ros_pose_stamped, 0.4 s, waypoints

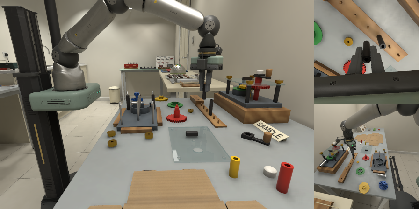R 664 -225 910, 0 0 -100, 71 -71 0, 13. Base. Camera 441 -856 1029, 5 96 -28, 100 -5 -1
pose: {position: {x: 0.6640, y: -0.2253, z: 0.9095}, orientation: {x: 0.923, y: 0.384, z: 0.001, w: 0.002}}
gripper: {position: 0.0131}
base: {forward: 0.0000, left: 0.0000, turn_left: 0.000}

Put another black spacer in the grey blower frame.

pose: {position: {x: 0.5359, y: -0.3002, z: 0.9516}, orientation: {x: 0.923, y: 0.384, z: 0.000, w: 0.000}}
gripper: {position: 0.0001}
